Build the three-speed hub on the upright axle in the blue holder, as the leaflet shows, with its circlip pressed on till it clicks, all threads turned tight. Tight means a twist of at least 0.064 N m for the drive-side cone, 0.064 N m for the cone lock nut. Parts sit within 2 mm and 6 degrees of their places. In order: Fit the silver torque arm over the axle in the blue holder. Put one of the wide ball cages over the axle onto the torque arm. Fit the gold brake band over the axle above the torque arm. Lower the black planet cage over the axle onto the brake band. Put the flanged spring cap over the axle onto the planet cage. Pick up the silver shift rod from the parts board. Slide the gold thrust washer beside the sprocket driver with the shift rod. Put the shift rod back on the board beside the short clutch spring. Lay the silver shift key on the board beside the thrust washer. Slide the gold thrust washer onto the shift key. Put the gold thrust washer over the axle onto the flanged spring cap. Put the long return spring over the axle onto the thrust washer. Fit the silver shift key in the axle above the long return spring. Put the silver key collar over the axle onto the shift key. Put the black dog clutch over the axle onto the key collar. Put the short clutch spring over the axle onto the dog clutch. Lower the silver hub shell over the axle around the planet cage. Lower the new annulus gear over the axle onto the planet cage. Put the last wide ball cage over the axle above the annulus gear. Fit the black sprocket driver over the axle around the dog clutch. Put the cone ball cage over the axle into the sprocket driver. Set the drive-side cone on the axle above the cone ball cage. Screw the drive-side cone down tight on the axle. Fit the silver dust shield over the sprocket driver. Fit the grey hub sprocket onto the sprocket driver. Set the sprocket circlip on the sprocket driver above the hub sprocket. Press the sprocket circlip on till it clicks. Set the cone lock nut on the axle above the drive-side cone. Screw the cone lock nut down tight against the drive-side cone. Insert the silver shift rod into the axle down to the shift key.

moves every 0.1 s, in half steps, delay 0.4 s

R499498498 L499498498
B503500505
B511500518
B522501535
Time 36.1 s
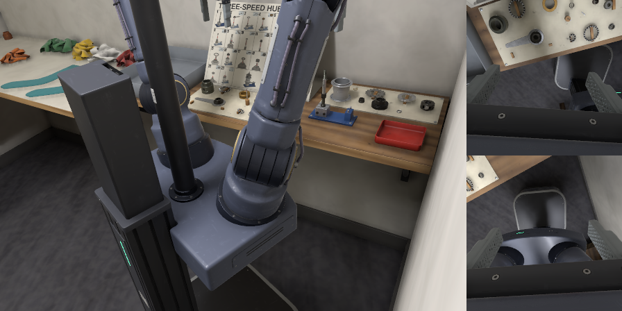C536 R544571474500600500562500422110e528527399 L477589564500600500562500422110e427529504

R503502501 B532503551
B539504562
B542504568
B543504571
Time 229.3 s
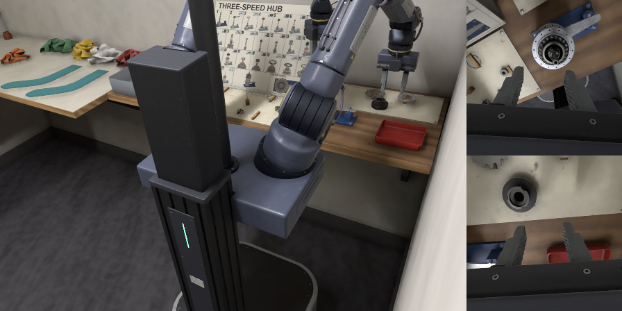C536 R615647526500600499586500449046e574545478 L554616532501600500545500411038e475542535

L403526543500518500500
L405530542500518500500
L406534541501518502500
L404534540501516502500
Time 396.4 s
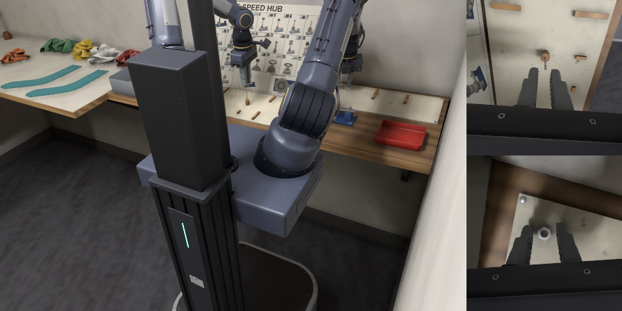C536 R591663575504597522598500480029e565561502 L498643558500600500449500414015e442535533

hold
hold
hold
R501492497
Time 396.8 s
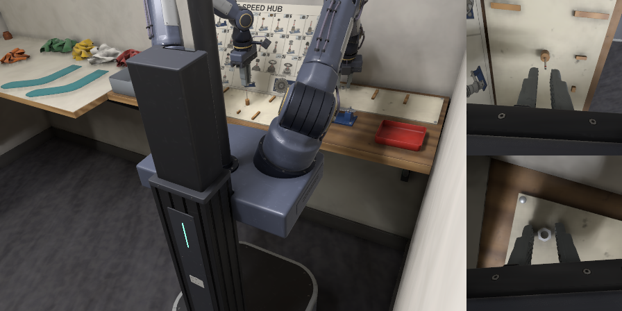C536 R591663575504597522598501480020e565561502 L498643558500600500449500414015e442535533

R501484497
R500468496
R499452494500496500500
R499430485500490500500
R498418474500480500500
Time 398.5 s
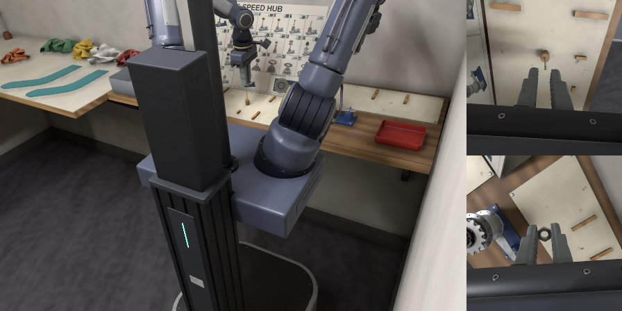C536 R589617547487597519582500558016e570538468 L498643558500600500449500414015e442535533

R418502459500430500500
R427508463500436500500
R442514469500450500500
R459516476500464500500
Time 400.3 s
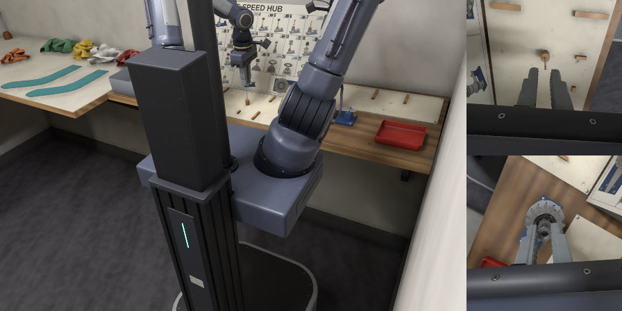C536 R561617528477597499496500600016e568533455 L498643558500600500449500414015e442535533

R499518498
R497514499
R497510499
R499506498
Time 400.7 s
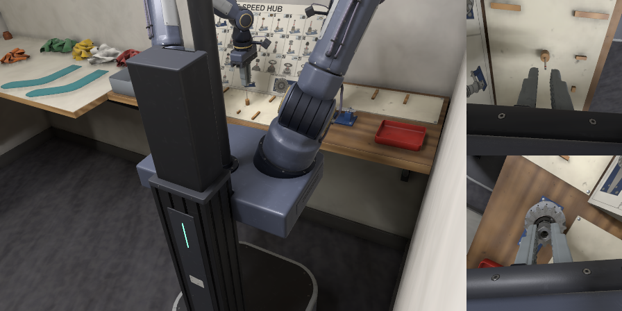C536 R561620528477597499496500600016e568533456 L498643558500600500449500414015e442535533

hold
hold
R497502499500500500510
hold
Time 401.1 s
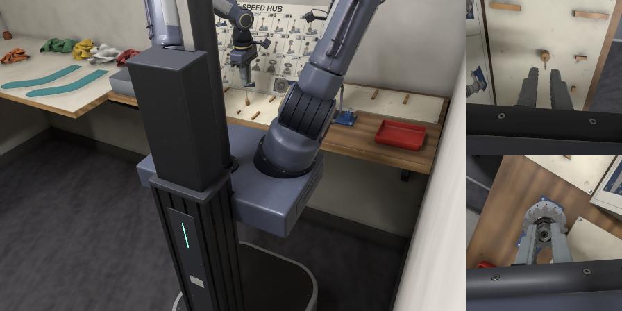C536 R561623528477597499496500600016e569534457 L498643558500600500449500414015e442535533

hold
hold
R498498496501490497500
R500498496502474495500
R503500496503448489500
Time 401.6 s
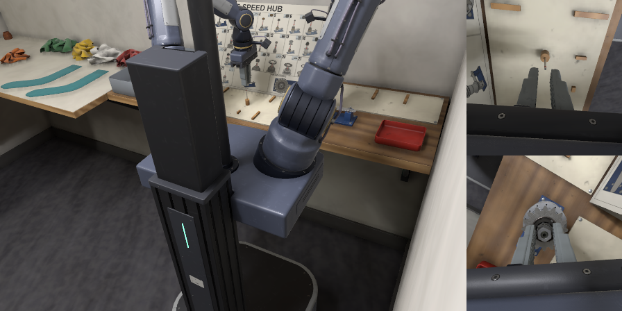C536 R561624528477597499496500600026e569534458 L498643558500600500449500414015e442535533

R505500497505422484500
R504500498510402479500
R504500498512396480500
R504500498514408484500
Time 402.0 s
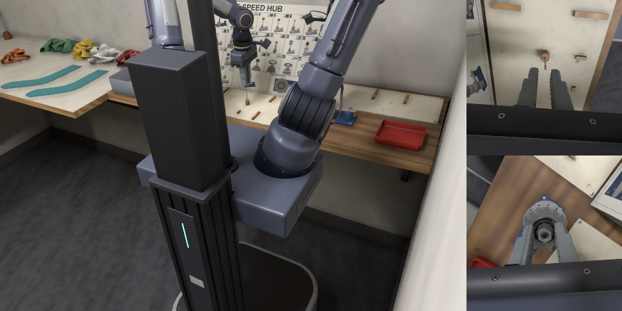C536 R561624528480598497484500599026e569534458 L498643558500600500449500414015e442535533

R503498501511434490500
R500498500509458495474
R500498500504480498500
hold
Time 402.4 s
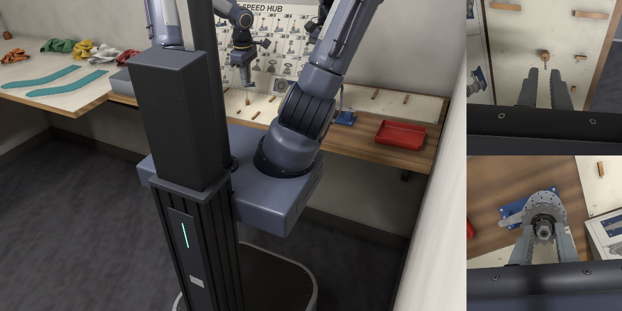C536 R562624528496600496426500567026e569534459 L498643558500600500449500414015e442535533

hold
hold
hold
R499500498500512500500
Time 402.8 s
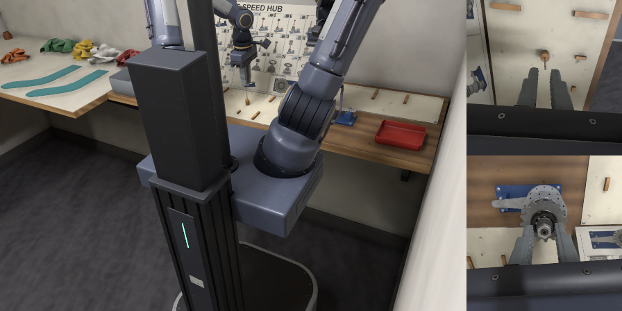C536 R562624528500600500411500546025e569534456 L498643558500600500449500414015e442535533

R499500498500530500500
R499500498500558500500
R499500498500588500500e481492503
R499500498500608500500
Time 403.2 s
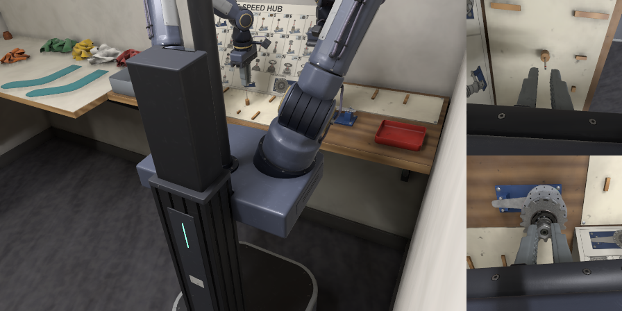C536 R562624528500600500412500548016e569534457 L498643558500600500449500414015e442535533

R499500498500618500500
R499500498500622500500
R499500498500622500500
R499500498500620500500
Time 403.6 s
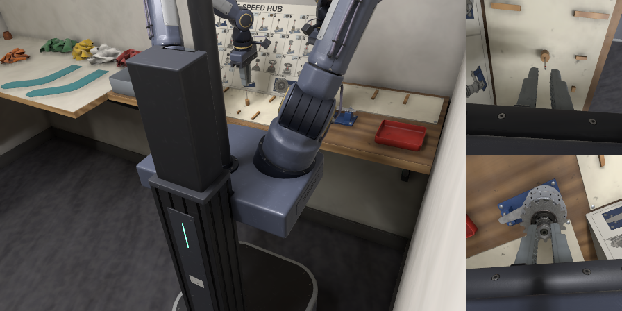C536 R562624528500600500450500587016e566533457 L498643558500600500449500414015e442535533

R499500498500620500500
R499500498500622500500
R499500498500622500500
R499500498500622500500
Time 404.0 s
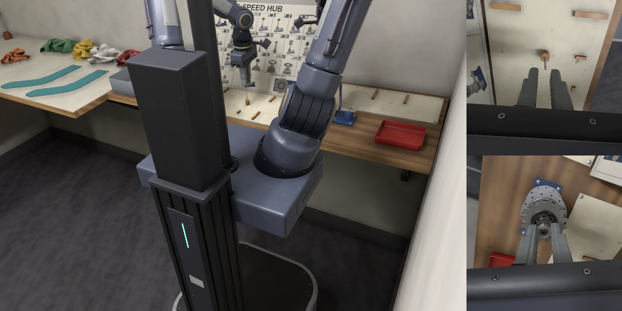C536 R562624528500600500522500597016e563532457 L498643558500600500449500414015e442535533

R499500498500618500500
R499500498500620500500
R499500498500620500500
R499500498500622500500
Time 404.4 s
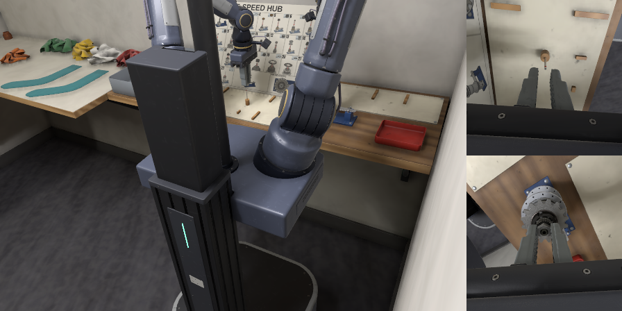C536 R562624528500600500593500537016e559530458 L498643558500600500449500414015e442535533

R499500498500620500500
R499500498500622500500e472494507
R499500498500620500500
R499500498500620500500
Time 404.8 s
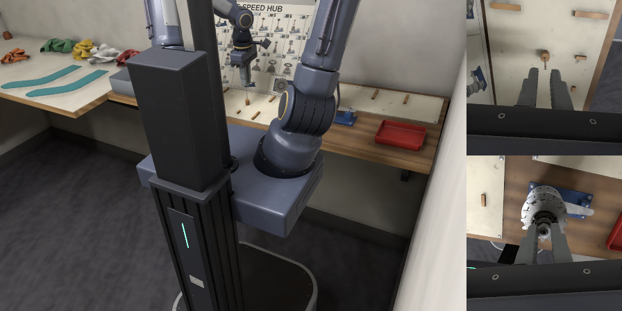C536 R562624528500600500589500455016e555529459 L498643558500600500449500414015e442535533

R499500498500620500500
R499500498502622499500
R499500498502622499500
R501500497500622500500
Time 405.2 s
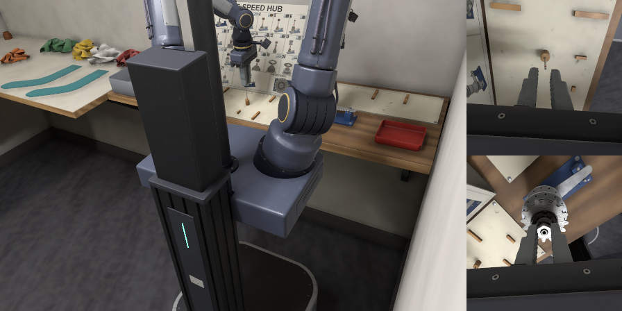C536 R562624528500600500535500406016e551528460 L498643558500600500449500414015e442535533

R501500497500620500500
R499500498500620500500
R499500498500620500500
R499500498500622500500
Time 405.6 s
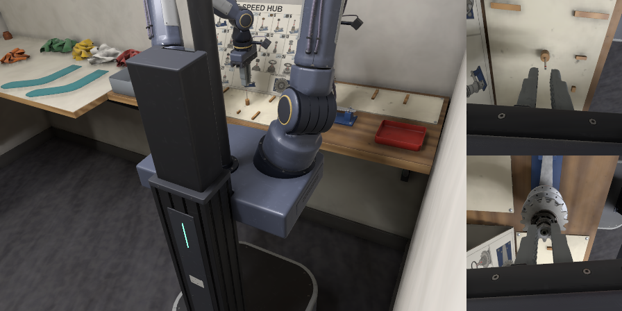C536 R562624528500600500452500412016e546528461 L498643558500600500449500414015e442535533

R499502498500616500500e437504526
R499500498500602500500e415510536
R499500498500576500500e416516538
R499500498500546500500e440516528
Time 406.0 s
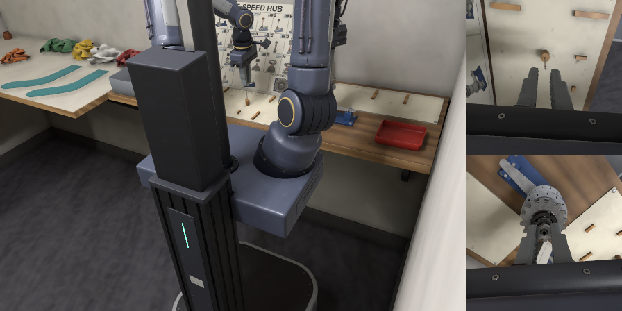C536 R562624528500600500401500489016e538527464 L498643558500600500449500414015e442535533

R499500498499520498500
hold
R499500498500500500500
hold
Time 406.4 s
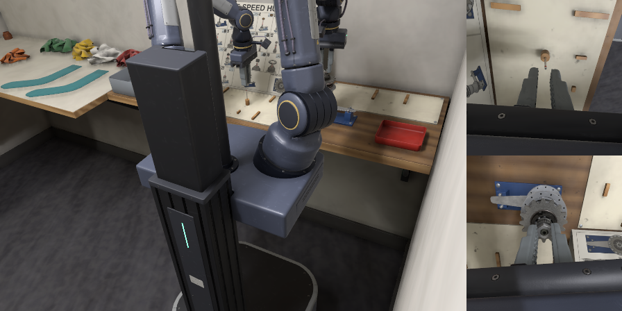C536 R562624528499600500409499542016e526529469 L497643558500600500449500414015e442535534

R499500498500500500510
hold
hold
hold
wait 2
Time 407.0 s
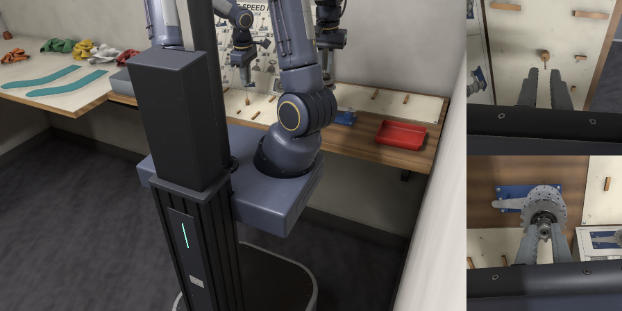C536 R562624528500600500411500546016e522530471 L498643558500600500449500414015e442535533

R501498497500490500500e498500501
R501498497500470500500e504498498
R499500498500442500500
R499500498500412500500
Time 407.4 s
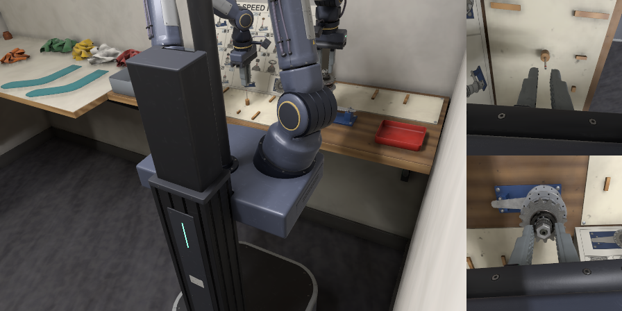C536 R562625528500600500411500546026e522530471 L497643558500600500449500414015e442535533

R501498497500390500500
R501498497500380500500
R501498497500378500500
R499498498500380500500
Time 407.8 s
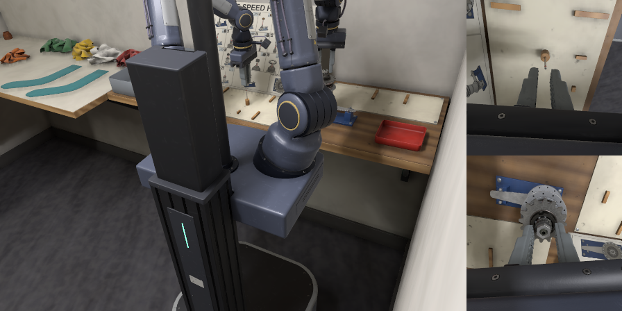C536 R562625528500600500402500520026e523530470 L497643558500600500449500414015e442535533

R499498498501380502500
R499498498501380502500
R501500497500378500500
R498500496500380500500
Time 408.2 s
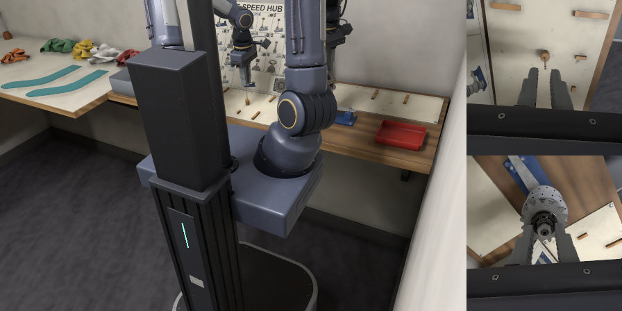C536 R562625528500600500419500441026e533528466 L498643558500600500449500414015e442535533

R498498496500380500500
R499498498500382500500
R499500498500382500500
R499500498500380500500
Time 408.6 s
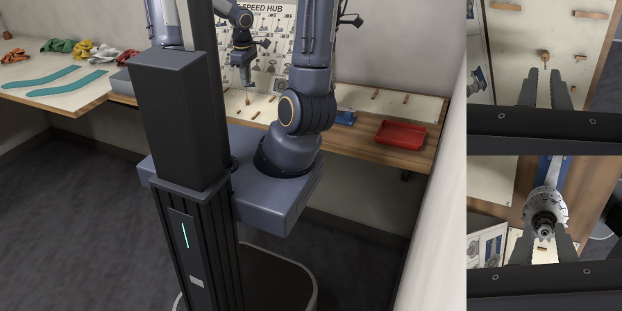C536 R562625528500600500492500400026e542527463 L498643558500600500449500414015e442535533

R501498497500378500500
R501498497500378500500
R499498498500380500500e517502498
R499498498500378500500
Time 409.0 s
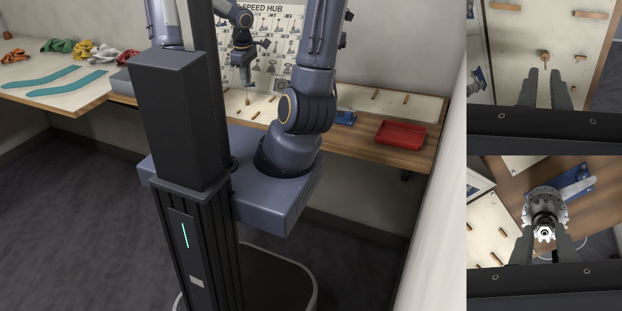C536 R562625528500600500568500427026e548528461 L498643558500600500449500414015e442535533

R499498498500380500500
R499500498502380499500
R499500498502378499500
R499500498500380500500
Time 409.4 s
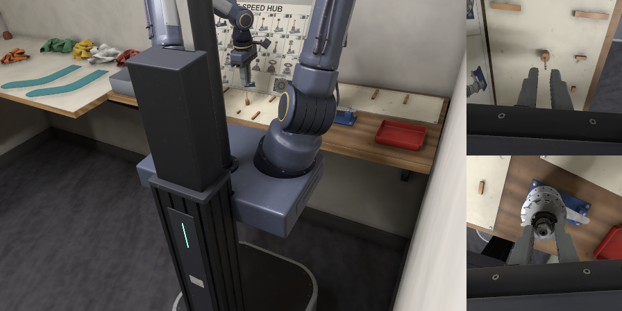C536 R562625528500600500600500505026e553529459 L498643558500600500449500414015e442535533

R499498498500378500500
R499498498500380500500
R499498498500380500500
R499500498500380500500
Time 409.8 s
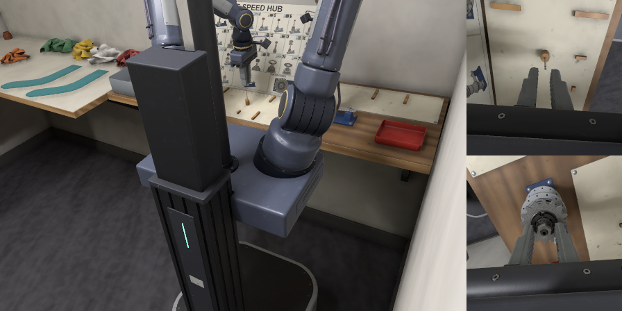C536 R562625528500600500554500584026e559530458 L498643558500600500449500414015e442535534

R499500498502380499500
R499500498502382499500e510504497
R499498498502396499500
R499498498500422500500
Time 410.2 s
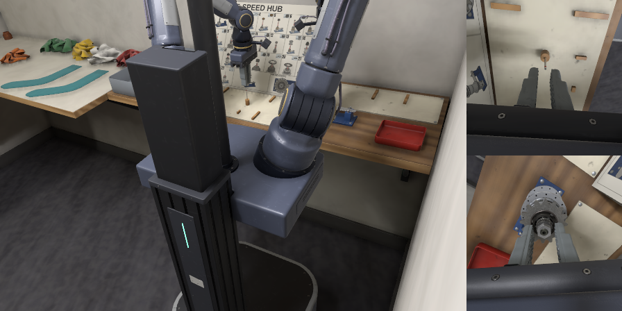C536 R562624528499600500482500598026e562531458 L498643558500600500449500414015e442535534

R499498498500454500474
hold
R499500498500494500500
R498500496500500500500
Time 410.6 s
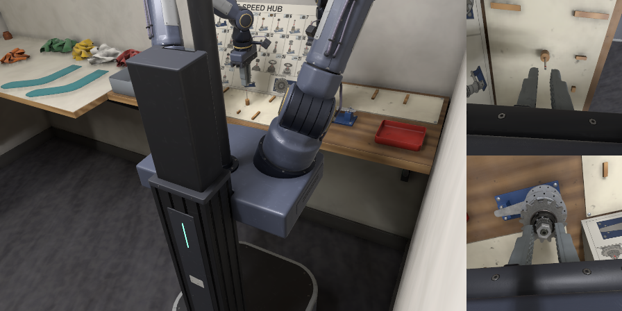C536 R562625528500600501419500558026e564532457 L498643558500600500449500414015e442535534

hold
hold
R498500496500510500500
R498500496500528500500
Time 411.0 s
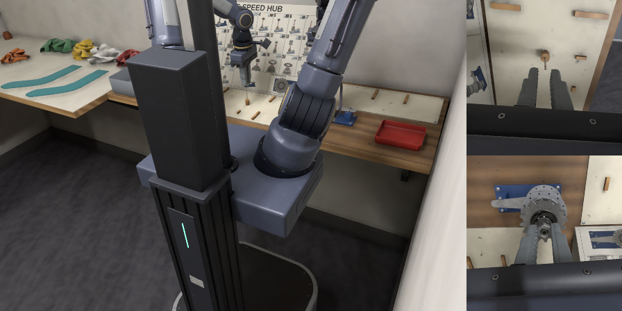C536 R562625528500600500411500546016e565532457 L498643558500600500449500414015e442535533

R498500496500558500500
R498500496500590500500
R498500496500610500500
R498500496500620500500
R499500498498620501500
